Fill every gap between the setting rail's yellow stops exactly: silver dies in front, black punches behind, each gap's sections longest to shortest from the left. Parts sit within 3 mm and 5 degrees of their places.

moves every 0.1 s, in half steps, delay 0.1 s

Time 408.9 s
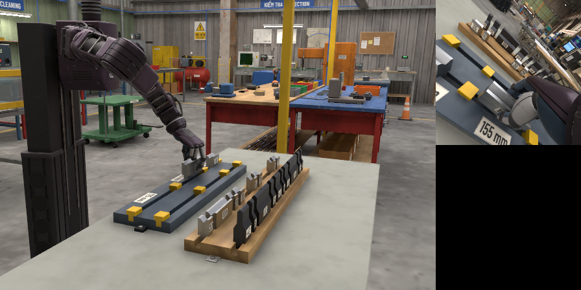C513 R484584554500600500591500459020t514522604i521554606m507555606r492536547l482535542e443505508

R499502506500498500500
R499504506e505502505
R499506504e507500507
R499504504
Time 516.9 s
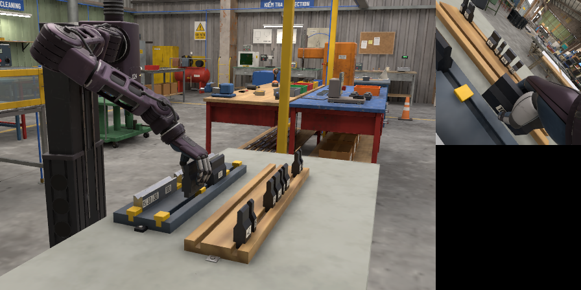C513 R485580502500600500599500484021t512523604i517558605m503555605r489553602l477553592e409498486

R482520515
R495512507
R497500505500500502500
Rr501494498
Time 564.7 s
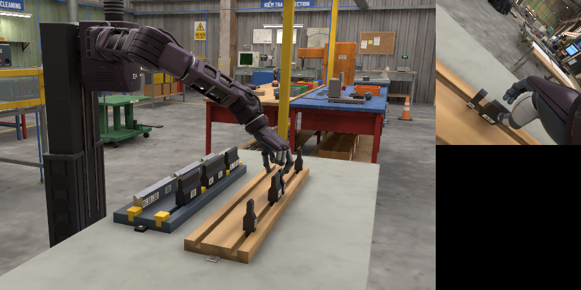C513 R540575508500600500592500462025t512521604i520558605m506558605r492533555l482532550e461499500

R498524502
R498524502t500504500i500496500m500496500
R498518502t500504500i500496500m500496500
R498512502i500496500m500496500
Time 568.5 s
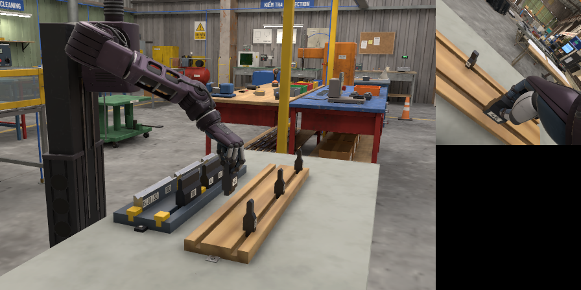C513 R505570493501600500592499461007t512530604i519549605m505549605r491536547l482535543e420498485

R409496444
R415498455
R424500474
R437502495
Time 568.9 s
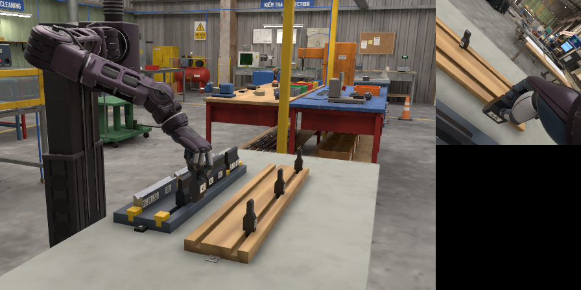C513 R486570481501600500592499461007t512530604i519549605m505549605r491536547l482535543e400500487

R453508523e453512513
R465514539
R480520533
R489522520e508496499
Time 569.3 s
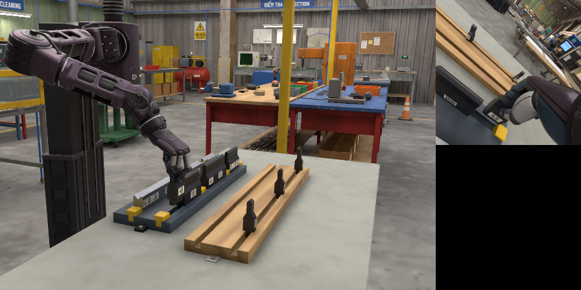C513 R476573486501600500592499461007t512530604i519549605m505549605r491536547l482535543e393502489

R497512508e510490497
hold
hold
R501496504
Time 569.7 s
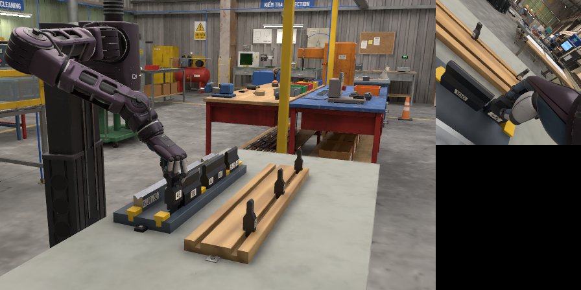C513 R475576487501600500592500461007t512530604i519549605m505549605r491536547l482535543e394500488

hold
hold
R501500504500502498500
R503504506498504498500
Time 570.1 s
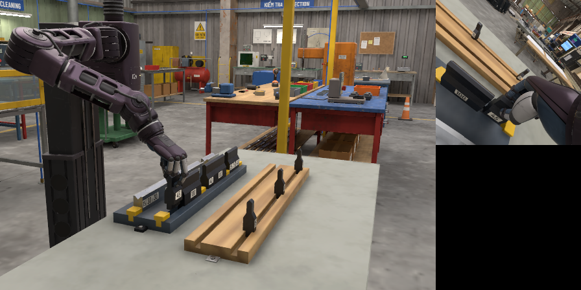C513 R475576487501600500592499461007t512530604i519549605m505549605r491536547l482535543e394501488

R503506508
R503508508e518494496
R501508506e516490496
R501508504
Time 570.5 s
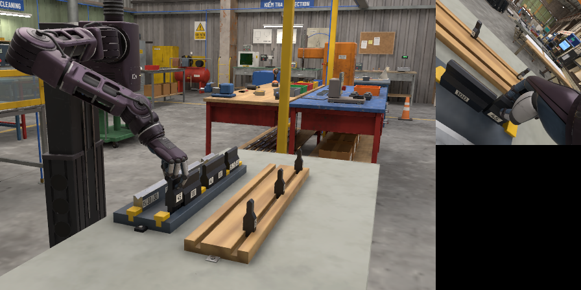C513 R476578488501600499591499459007t512530604i519549605m505549605r491536547l482535543e397500488

R501506504
R501506504
R501504506
R501502508e512494496
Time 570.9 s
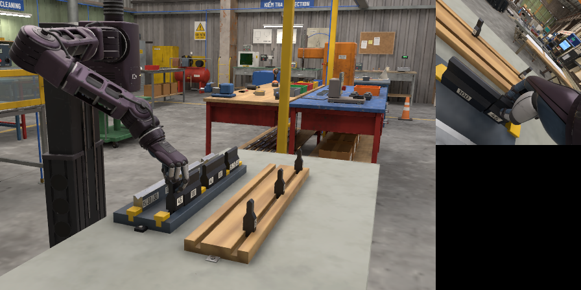C513 R476581488501600499591498459007t512530604i519549605m505549605r491536547l482535543e399500487

R501500506e512490496
R501502504
hold
hold
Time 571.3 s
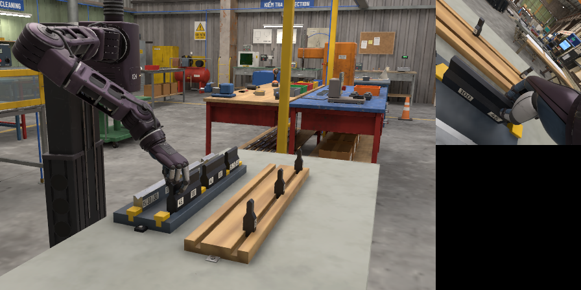C513 R476581489501600499591498459007t512530604i519549605m505549605r491536547l482535543e400499487

R498498502t502514495i499493498m499493497
R498500502t501505498i500497499m500497499
Rt500499500i500501500m500501500
Rt500497500i500503500m500503500
R498498502t500495500i500505500m500505500
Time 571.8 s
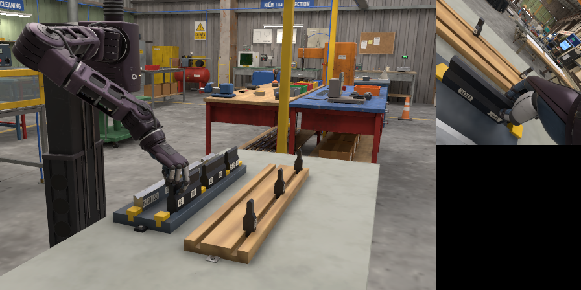C513 R476581489501600499591498459011t512528604i520551605m505552605r491536547l482535543e400499487

R500496502t500492500i500507499m500507499r500499503l500499503
R500484502t500494501i500506500m500505500
R500470502i500503500r501497504l501498503
R500452502r500499505l501499503
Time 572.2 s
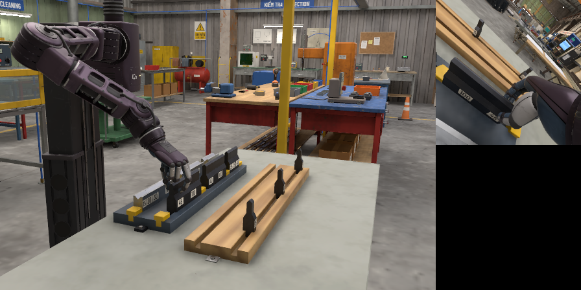C513 R476578489501600499591499459024t512521605i520558605m505558605r491534551l482534546e398498487

R503442506t501500500l501499503
R512448512l500500503
R523460523r500500502
R528476526r500500501
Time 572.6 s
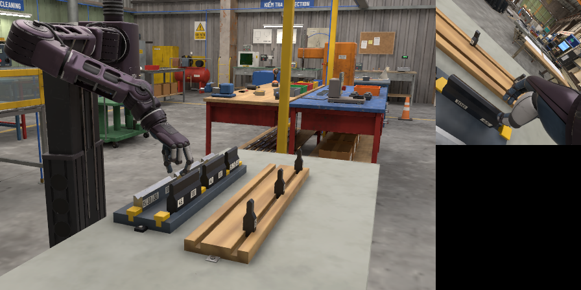C513 R478567491501600499591498459024t513521605i520558605m505558605r491534555l482533549e396496488

R524488525
R514496516
hold
hold
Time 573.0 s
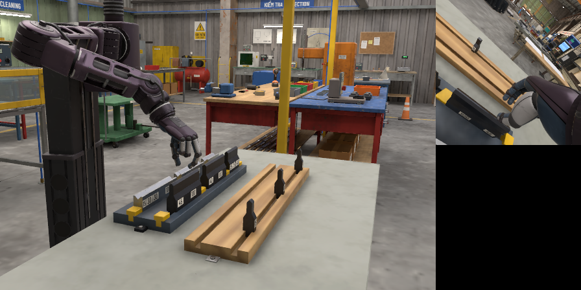C513 R481566494501600499591498459024t513521605i520558605m505558605r491534555l482533550e399497487

R500498502
hold
Rt500497500i500505501m500497498
Rt500487501i498515502m499486488
R500500502t500477500i495525500m499480474
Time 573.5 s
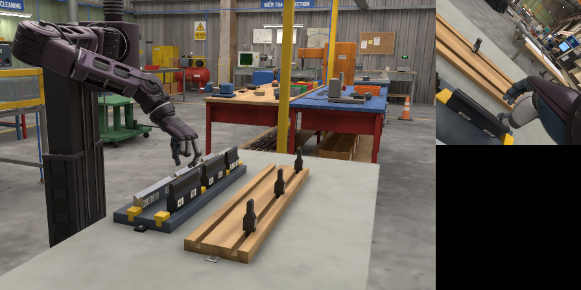C513 R481566494501600499591498459028t513517605i519564606m505553602r491534555l482533550e399497487

Rt500473499i494525498m500483467
Rt500480498i495517497m501494474
Rm501500484
Rm500500492
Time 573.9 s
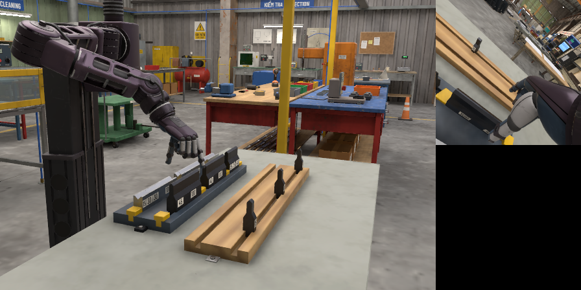C513 R481566494501600499591498459060t513490604i513588604m505538567r491534555l482533550e399497487

hold
R503500504t500504501i500495501m500499498
R514500516t500516501i500488501
R530500530i500488501
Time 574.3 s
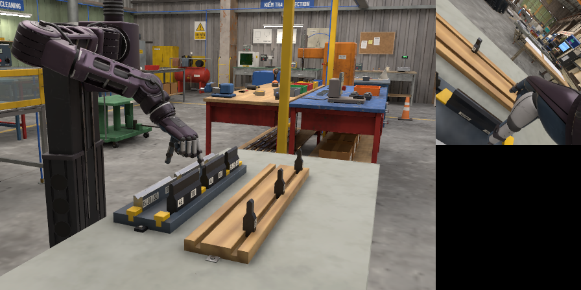C513 R483566495501600499591498459051t513495605i513582606m505537563r491534555l482533550e400497487

R549498550t500512500i500492499
R566498566t500510500i500492499
R575500574500498502500t500513500i500490500
R577500578t500512500i500488500
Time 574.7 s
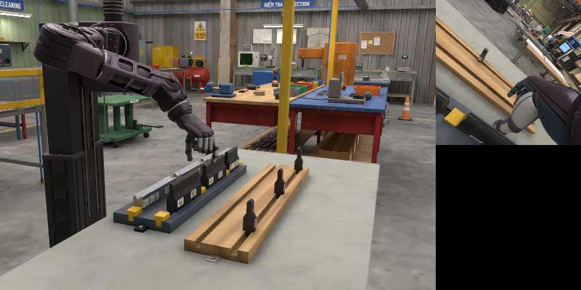C513 R495566508501600499591499460029t513512605i513569605m505537563r491534555l482533550e418499485

R577498578t500509500i500489500
R575498576t500503499i500495499m500500499e608504523
R577498578t500502500i500496500m500500499e607502532
R577498578t500504499i500494499e604500540
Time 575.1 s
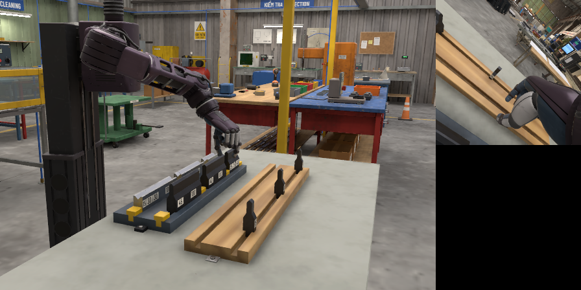C513 R512565524501600499592499460016t513519604i513559605m505537562r491534555l482533550e442500490

R575500576t501511497i501487497m500500498r500500498l500500498
R575498576500498500500t500503500i500497500m500500501r500501500l501500500
R575498578t499497501i499504501r500500501
R575498576l500500501
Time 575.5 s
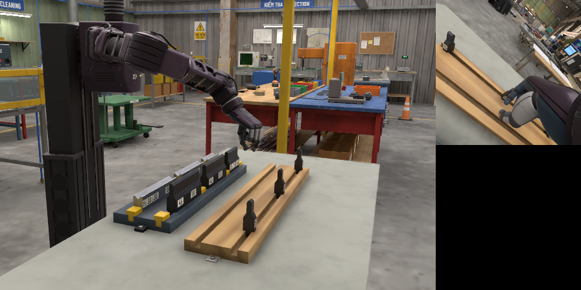C513 R529566540500600500592500461008t513524604i513554605m505536562r492534555l482533549e463502502

R575496578
R573498577t500499500e569506575
R573498577e564502580
R575498576500498498500e556504583
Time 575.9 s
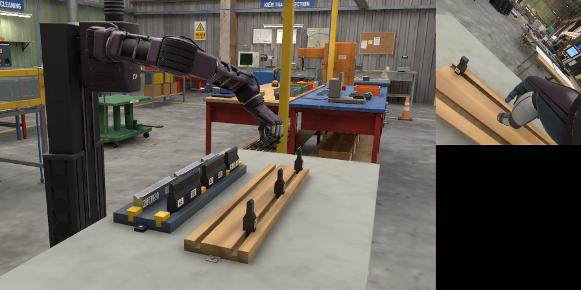C513 R546565556500600500592500461013t512521604i513557605m505537563r492534556l482533550e478503518

R575500576e551510590
R573504577e544514597
R571510573e537518604
R566516568
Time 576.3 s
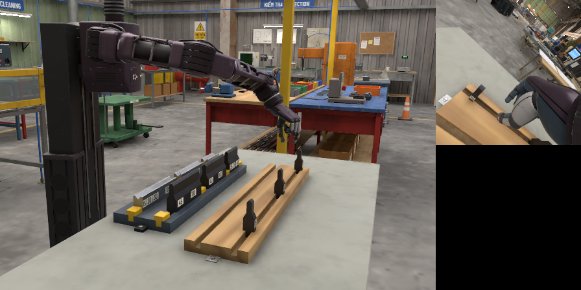C513 R562567573499600500592500461013t512521604i513557605m505537563r492534556l482533550e489506540

R549522550
R528526526
R509518509
hold
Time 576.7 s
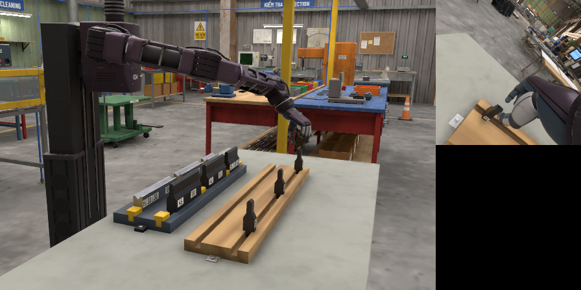C513 R570571580500600500592500461013t512521604i513557605m505537563r492534556l482533550e491510555

hold
hold
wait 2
R500498502
R500500502
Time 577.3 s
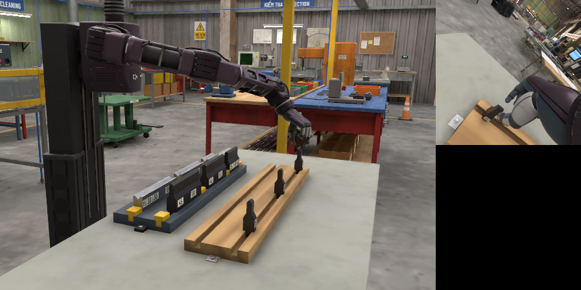C513 R570571580500600500592500461013t512521604i513557605m505537563r492534556l482533550e491511555

hold
hold
R498498500
hold
R498504500
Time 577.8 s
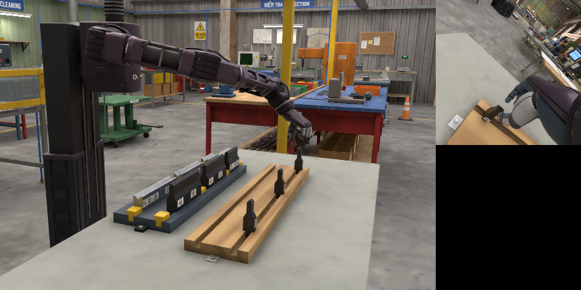C513 R570572580500600500592500461013t512521604i513557605m505537563r492534556l482533550e491511555

R498518500
R498530502t500505500i500495500
R498534502
R498530502t500505500i500495500
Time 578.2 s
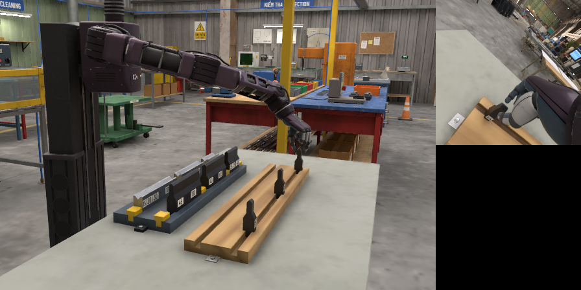C513 R570577579500600500592500461008t512524604i513554605m505537563r492534556l482533550e490514557

R498520502t500504500i500495500
R498510500t500504500i501495500
Rt500504500i501495500
Rt500501500i500498500
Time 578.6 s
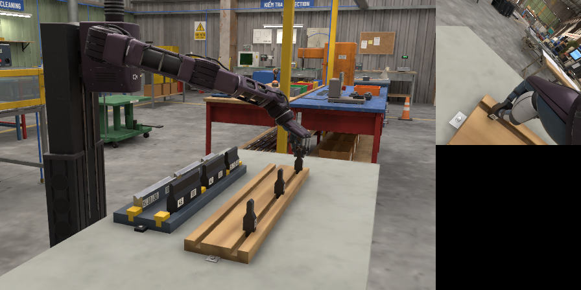C513 R570580579500600500592500461003t513528605i513550606m505537563r492534556l482533550e490516559

Rt501505498i501494497m500500499r500500499
Rt501509497i502489496m500500497r500500497l501500498
Rt501512496i502488495
R498498502m500500497
Rm500500497r500500498l501500498
Ri502489496r500500498
R498496502m500500497r500500498l500500498
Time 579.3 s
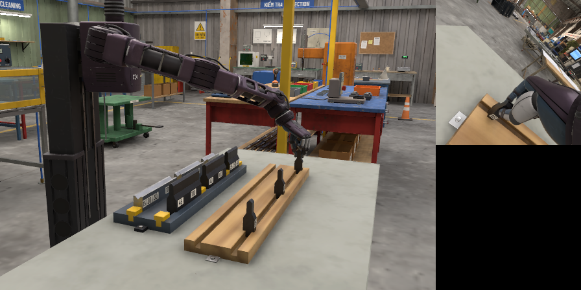C513 R570580579500600500592500461001t513529604i513548605m505537558r492533552l483533547e490516559

R498492502
R498484502m500500497r500500498l500500498
R498476502
R498474500
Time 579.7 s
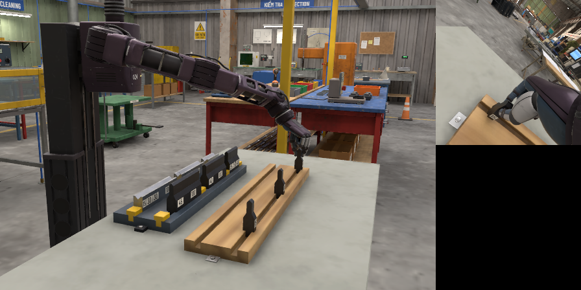C513 R570579579500600500592500461002t513528604i514548605m505537555r492533550l482533545e490515557

R496474501m500501498r500501498l500501499
R496480503
R498490502
hold
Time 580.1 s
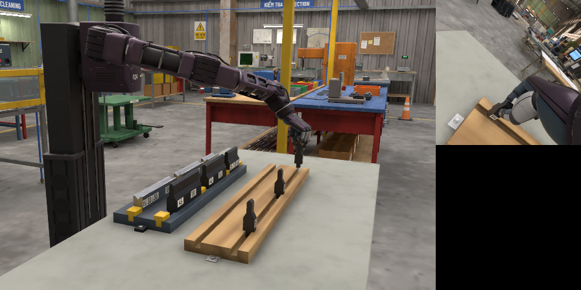C513 R570574579500600500592499461002t513528604i514548605m505538553r492534548l482534544e490513556

hold
hold
R483488506
R465478509e498476458
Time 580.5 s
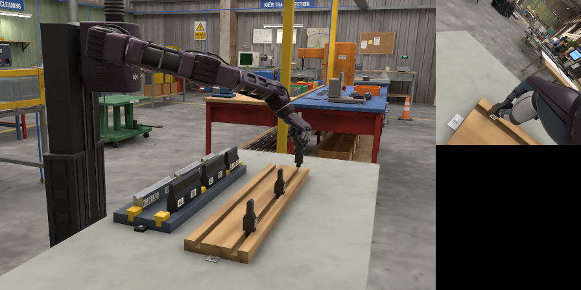C513 R570574580500600500592500461002t513528604i514548605m505538553r492534548l482534544e490512554

R445470494e494468430
R426470476e486468411
R419474455502502502500
R420482436500502502500t502512496r500501499l500501499
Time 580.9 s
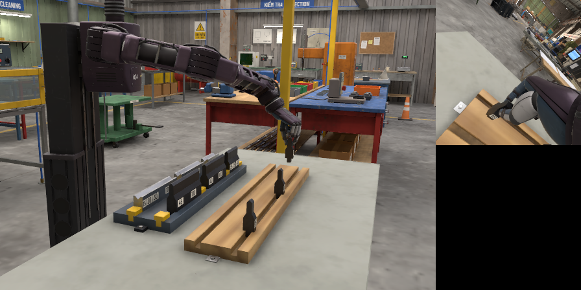C513 R557569577501600500592499461002t513529604i514548605m505538553r492534548l482534544e487506536

R425490426
R431494423
R434496420e448486418
R434496418500502502500e440484419
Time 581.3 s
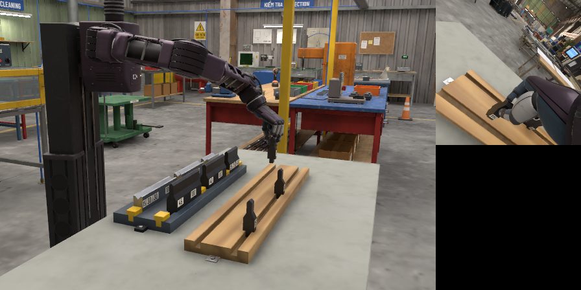C513 R542567560501600500592499461002t513529604i514548605m505538553r492535547l482535543e477504516

R434496418r499501500e433490423
R434498418e427490427
R434498416
R434498418
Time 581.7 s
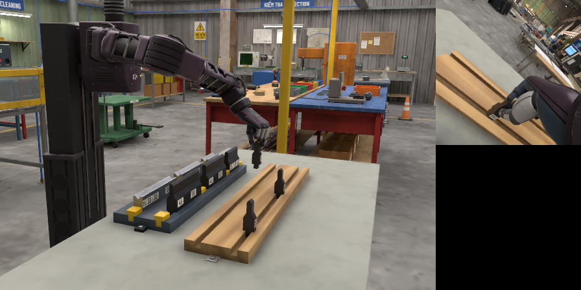C513 R528567542500600500592500460002t513529604i514548605m505538553r491536547l482535543e461502501

R434498420500502500500
R430498421
R428500429
R423502438
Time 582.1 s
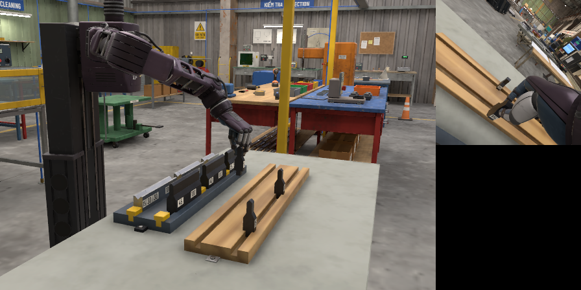C513 R511567523501600500591500459002t513529604i514548605m505538553r491536547l482535543e441501490

R426506460
R431508485500502502500
R441508514
R454510533
